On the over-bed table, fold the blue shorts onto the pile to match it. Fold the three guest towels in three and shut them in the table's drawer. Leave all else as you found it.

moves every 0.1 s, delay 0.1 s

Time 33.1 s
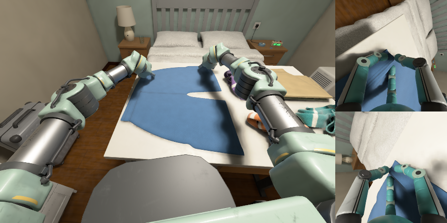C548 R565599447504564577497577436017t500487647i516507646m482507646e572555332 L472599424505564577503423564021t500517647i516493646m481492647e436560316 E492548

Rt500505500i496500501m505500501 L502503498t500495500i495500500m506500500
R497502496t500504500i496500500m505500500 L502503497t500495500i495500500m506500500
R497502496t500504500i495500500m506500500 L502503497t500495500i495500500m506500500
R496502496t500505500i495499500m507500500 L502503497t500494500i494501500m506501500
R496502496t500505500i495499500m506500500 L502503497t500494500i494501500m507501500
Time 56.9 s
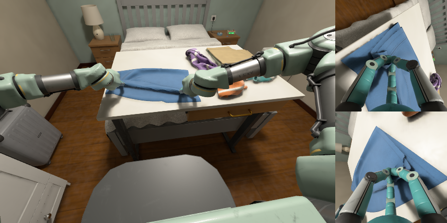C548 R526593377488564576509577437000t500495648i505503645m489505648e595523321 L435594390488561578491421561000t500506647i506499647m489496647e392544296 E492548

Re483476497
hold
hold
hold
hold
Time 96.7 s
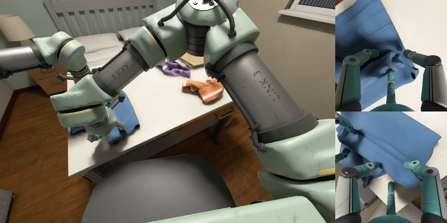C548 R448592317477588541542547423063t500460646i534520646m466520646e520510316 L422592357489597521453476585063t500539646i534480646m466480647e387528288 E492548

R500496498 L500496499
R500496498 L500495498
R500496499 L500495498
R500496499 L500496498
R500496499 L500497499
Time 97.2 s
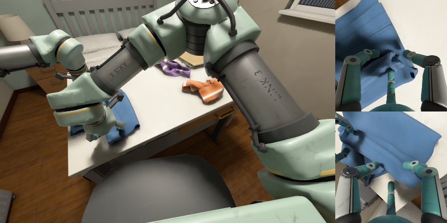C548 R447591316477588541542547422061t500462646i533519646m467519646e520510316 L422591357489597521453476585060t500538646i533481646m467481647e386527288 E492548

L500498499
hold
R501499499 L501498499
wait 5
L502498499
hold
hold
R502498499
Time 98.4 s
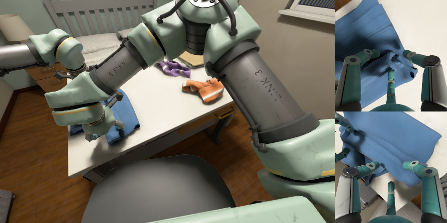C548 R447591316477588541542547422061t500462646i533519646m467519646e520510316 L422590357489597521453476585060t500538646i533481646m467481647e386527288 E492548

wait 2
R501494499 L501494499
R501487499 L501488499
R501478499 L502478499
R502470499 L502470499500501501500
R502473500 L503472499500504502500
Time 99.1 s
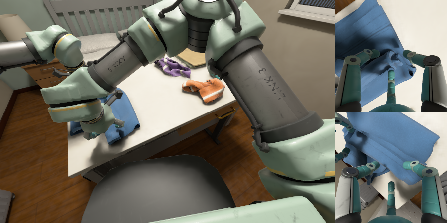C548 R447587316477588541542547423061t500462646i533519646m467519646e521507315 L422587356489597521453476585060t500538646i533481646m467481647e387525287 E492548

R503481500499501500500 L503482500499508502500
R503492501 L503492500497512503500
R503497501 L502497501496516504500
R503499501499500501500 L503498501496519505500
R504499501 L504498501496520505500
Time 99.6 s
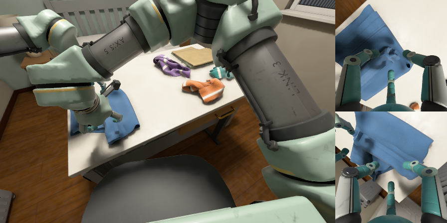C548 R448580317478589541541546422061t500462646i533519646m467519646e524504314 L422580357488597520465477591060t500538646i533481646m467481647e389521288 E492548

R504499501499499501500 L504498501496519504500
R504499501499499501500 L505499502496519504500
R504499502498500501500 L505499502496519504500
R505499502 L505499503496520505500
R506498503499500501500 L505498503496520505500
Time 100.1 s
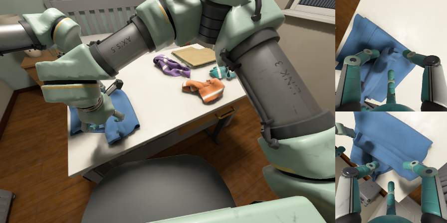C548 R449580318476589539541545421061t500462646i533519646m467519646e526504316 L424580358488598518495482598060t500538646i533481646m467481647e391519289 E492548

R506499502499500501500 L506498503496519505500
R506499503499500501500 L506498503496519504500
R505499503499500501500 L506499503496519504500
R506499504499500501500 L506499504496520504500
R506499504499500502500 L507499505497519504500
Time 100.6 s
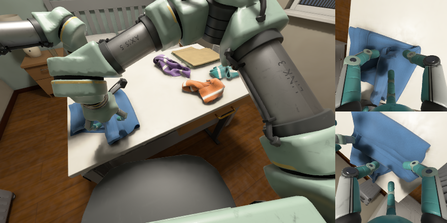C548 R451580319475589537541544420061t500462646i533519646m467519646e529505317 L426580360486598515525489596060t500538646i533481646m467481647e395517292 E492548

R507499504498500502500 L508499505497519505500
R507499504 L508500505496519505500
R508500504 L508500505496520505500
R508500504499500501500 L508500505496520504500
R508500505 L508500506496519504500
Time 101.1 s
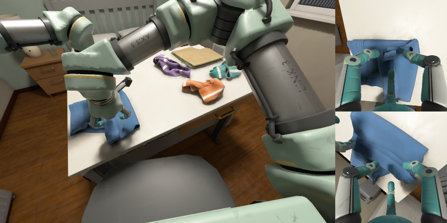C548 R453580321473590535540543419061t500462646i533519646m467519646e533506319 L428581362483598514553497585060t500538646i533481646m467481647e400516295 E492548

R508499505499500501500 L508500506496519504500
R508500505499500501500 L510500507496519505500
R509500505498500501500 L510500507496520505500
R509500506 L510500507496520505500
R509500506499500501500 L510500507496519504500
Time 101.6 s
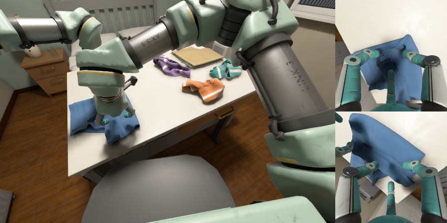C548 R456581324472590534539543418061t500462646i533519646m467519646e538508321 L432581365481597513576506565060t500538646i533481646m467481647e405515298 E492548

R509501506499500501500 L510501507496519504500
R510501507499500501500 L510501508496519504500
R510501507499500501500 L511501509496520505500
R510500507499500501500 L511501509497519505500
R510501507499500502500 L512501509497519504500
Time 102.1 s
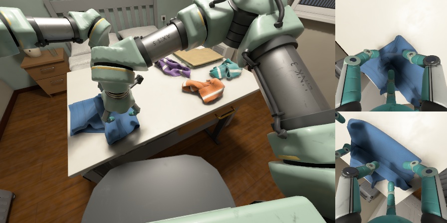C548 R460582327471590532539541418061t500462646i533519646m467519646e543509323 L435582369479597512591515540060t500538646i533481646m467481647e412515302 E492548

R511501507 L512501509497519504500
R512502508499500501500 L512502509496520504500
R511502508498500501500e514504503 L512502510496520505500
R510501507e513504503 L511502508496517504500
R508500506 L510501507497513503500
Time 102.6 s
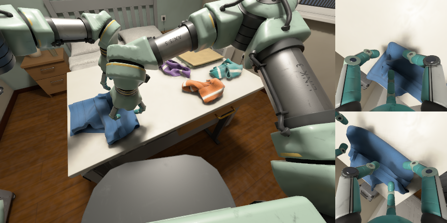C548 R464583331469590530538541417061t500462646i533519646m467519646e549511325 L440584374476596514597523510060t500538646i533481646m467481647e419516305 E492548

R506500503 L506500503498508502500
L503500501
hold
hold
L501498499501500500500
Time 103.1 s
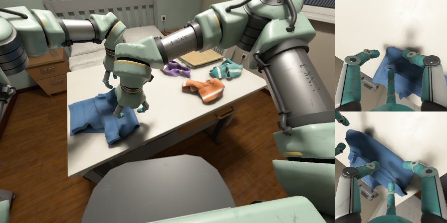C548 R466584332469590529538540416061t500462646i533519646m467519646e552512325 L442584376475596514597526497060t500538646i533481646m467481647e422517307 E492548

L501498499
hold
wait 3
R500498499 L499499498
hold
hold
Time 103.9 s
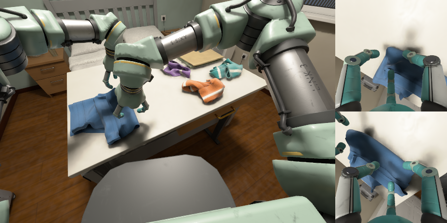C548 R466584332469590529538540416061t500462646i533519646m467519646e551512325 L442584376475596514597526497060t500538646i533481646m467481647e422516307 E492548

hold
R500502499 L501501499
R500505498 L501504499
R500510498 L501509498
R501512498500499501500 L501512498
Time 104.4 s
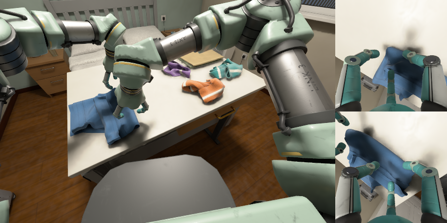C548 R466585332469590529538540416061t500462646i533519646m467519646e551512326 L442586376475596514597526497060t500538646i533481646m467481647e422517307 E492548

R501515498 L501514497
R501515498 L501514498
R500515498 L501514498
R500515498 L501514498
R500516499 L501515498
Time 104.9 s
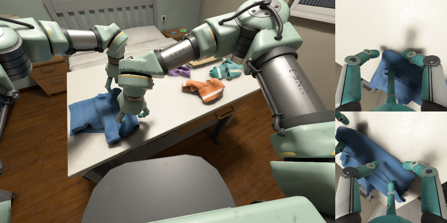C548 R466591332468590529538540417061t500462646i533519646m467519646e551517327 L442592376475596514597526497060t500538646i533481646m467481647e421520308 E492548

R501515499 L501515498
R501512499 L500512499
R501509499 L500509499
R501505499
Rm500501501
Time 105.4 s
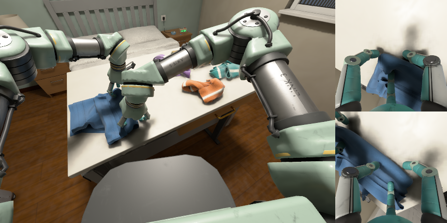C548 R466597332468590529538540417060t500462646i532519646m467518646e550521329 L442598376475596514597526497060t500537646i533481646m467481647e420524309 E492548

L500502498499500500500
Ri501501501 Lt500501501
Ri501502501 Lm500501500
Rm500502500 Lt500502501
Rt500504500i497499501m505499500 L499502498500500500500t500496500i496502500m504503500
R499501498 L499502497
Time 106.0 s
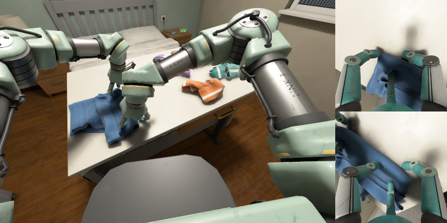C548 R466597332468590529538540417059t500462646i532518646m467518647e549521329 L442598376475596514597525497059t500536646i533481646m467481647e420524309 E492548

R498501497t500504500i496499501m505498500 Lt500496500i496502500m504503500
R498501497t500504500i496499500m505498500 L499501496t500496500i496502500m504503500
R499501496t500504500i496499500m505498500 L498501496t500496500i496502500m504503500
R499501496t500504500i496498500m505498500 L498501496t500496500i496502500m504503500
R499501496t500504500i496498500m505498500 L498501496t500496501i496502500m504503500
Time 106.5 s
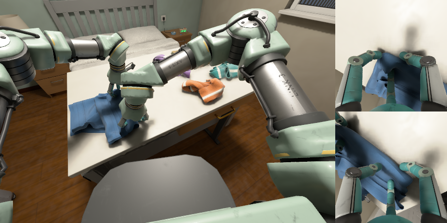C548 R465598331468590529538540417046t500469646i527515646m473515647e549521329 L442598375476596514597525497046t500529646i527484647m472483647e420524309 E492548

R499501497t500504500i496498500m505498500 L499501496t500496501i496503500m504503500
R499501497t500504500i496498500m505499500 L499501496t500496500i496503500m504503500
R499501497t500504500i496498500m505499500 L499501496t500495500i495503500m504503500
R499501496500500500500t500504500i495498500m505499500 L499501496t500495500i495502500m504504500
Rt500504500i495499500m505499500 L499501496t500495500i495503500
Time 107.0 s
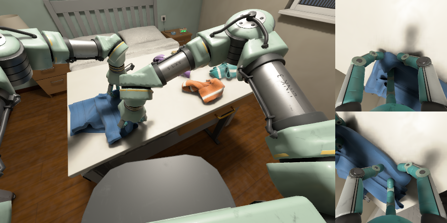C548 R465598330468590529538540417035t500474646i523511647m477512647e548522329 L441598373475596514597525497035t500523647i523487647m477485647e418524308 E492548

R500501496t500504500i494499500m505499500 L499501496t500495500i494503500m504504500
R499501496t500504500i494498500m506499500 L499501496t500494499i494503499
R499502496t500505500i493498499 L498501496t500494499i494504499m504504500
R499502496t500505500i492498499m507499500 L498502496t500493499i494504499m504505500
R499502496t500505500i494500499 L498502496t500499499i494504499
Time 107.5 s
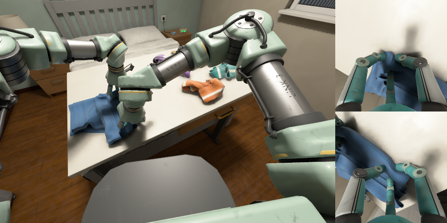C548 R464598329467590529538541417027t500479647i521509648m480509647e547522329 L441598372475596514597525497025t500519647i518490647m481486647e417523308 E492548

R499502496t500506500i496501499m507499500 L498502496i494504499m504505499
R499502496t500507499m508499499 L498502496i493504499m500503499
R499503496t500507499m508499499 L498503495i493503499
R499503496t500507499m508499499 Lt500499500i493503499
R499503496t500507499m504501499 L498502496i493504499
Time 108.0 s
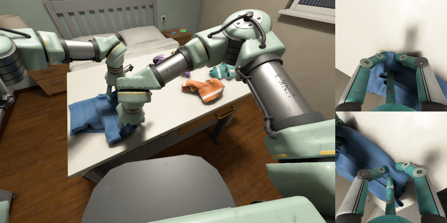C548 R463598328467590529538541417021t500485647i523508648m484506648e546522329 L440599371475596514597525497021t500520647i513493648m483487646e416523307 E492548

Rt500507499 Li492504499m498502501
Rt500504498i490500497m507499497 Lt500491496i487507492m508507496
Rt500514492i476492489m521491489 Lt500479490i474514481m522515487
Rt500524484i465485478m532485477 Lt500471483i466519468m532520476
Rt500527481i462483472m534484472 Lt500474484m531519476
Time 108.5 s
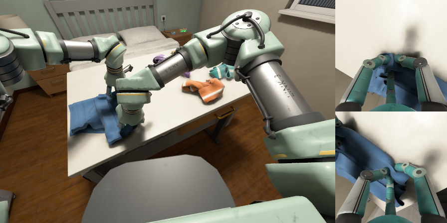C548 R463599327467590529538541417007t500492645i517506646m492502644e546522329 L440599371475596514597525497010t500515645i507496646m485491645e415523307 E492548

Rt500523483i466484474m527487476 Lt500477486i470518472m529518478
Rt500523484
Ri467485475
Rm527487477
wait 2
R500498498 L499499499
R498494497 L498495498
R496488496 L496489497
R495483495e495488495 L494483496
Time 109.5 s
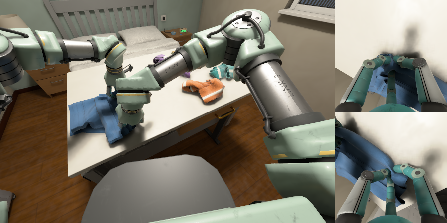C548 R463598327467590529538541417003t500494644i515505645m495501643e546521329 L440598370475596514597525497007t500513644i506497645m487493643e415522307 E492548

R494479494 L494478495
R494477494 L494477495
R495477495 L495477495
R495477496 L495478496
R495478496 L495478496
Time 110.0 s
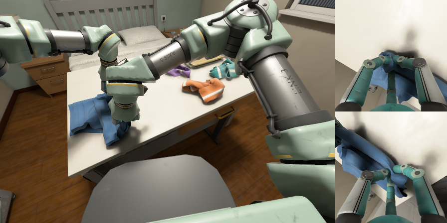C548 R461590325468590529538540417002t500494644i515505645m495502643e544515326 L438590369476596514597525497006t500513644i506497645m487494643e413517304 E492548

R495478496 L495478496
R496481496 L495480496
R496485496 L497484497
R498491497 L498490497
hold
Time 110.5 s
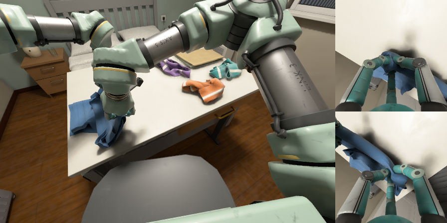C548 R458582324468590529538540417002t500494644i515506645m495502643e543510324 L435582367476596514597525497006t500513644i506497645m487494643e412512301 E492548

hold
hold
hold
hold
R502498499
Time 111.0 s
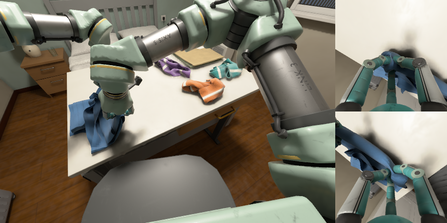C548 R458581324468590529538540417002t500494644i515506645m495502643e543510323 L435581367476596514597525497006t500513644i506497645m487494643e412512300 E492548

hold
hold
hold
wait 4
R502496499e501498501 L501496499e503500503
R502491499e501493501 L501490499e503494503
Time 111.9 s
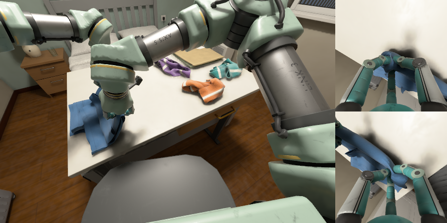C548 R458581324468590529538540417002t500494644i515506645m495502643e543510324 L435581367476596514597525497006t500513644i506497645m487494644e412512300 E492548

R502483499e501485501 L501483499e503487503
R501476498e501479501 L501475499e503480502
R501469498e501475500 L501469499e504475502
R501468498e501474500 L501468499e504475502
R501470499e501475500 L501471499e503476502
